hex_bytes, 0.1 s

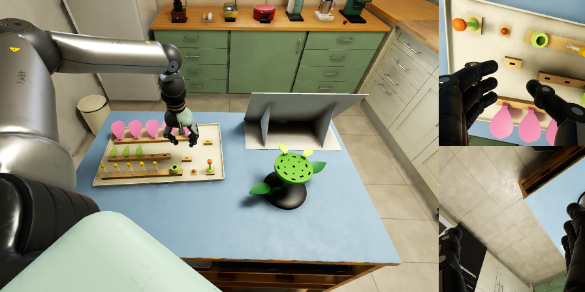R 539 235 54, 0 100 0, -83 0 55, 126, tips 0 -75 145, 23 74 147, 0 74 147, -23 74 147. L -133 575 547, 2 100 -2, -98 2 -18, 36, tips 0 28 145, 23 -26 146, 0 -26 146, -23 -25 146. Base. Head 34 48. Camera 716, 0 74 67, 100 0 0

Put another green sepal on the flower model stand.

7FF8057FF80080080000080080080080080080080080080080080080078D9578567F480D832B68800800800800800800800800800800800800800800800800800
